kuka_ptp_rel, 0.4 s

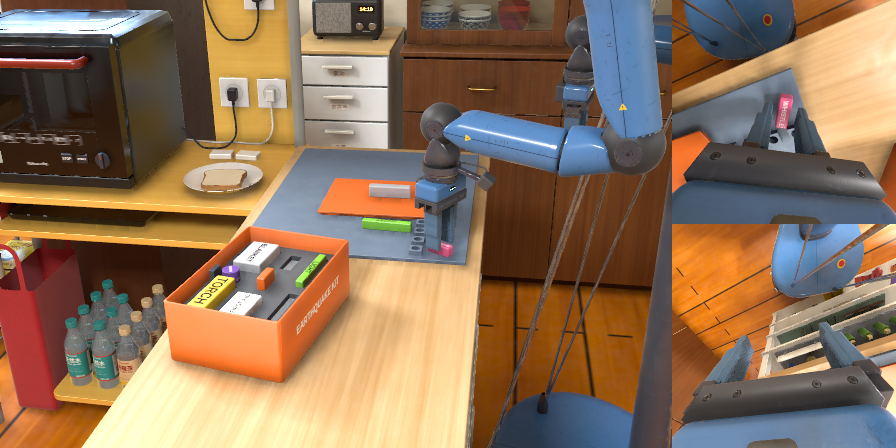R joints 1 -50 144 0 -94 -1, 145 -217 121, 0 0 -100, 0 100 0, 94. L joints -2 -21 116 0 -96 -15, 305 207 38, -1 -1 -100, 30 95 -1, 32. Torso joints 794. Base. Camera -122 1528 707, 40 -82 -42, -90 -42 -3

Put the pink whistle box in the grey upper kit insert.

R: PTP_REL {A1 -0.05, A2 0.01, A3 0.01, A4 0.00, A5 -0.01, A6 0.05}
L: PTP_REL {A1 -0.01, A2 0.04, A3 -0.81, A4 0.00, A5 0.71, A6 0.00}
L: GRIP(9.2)
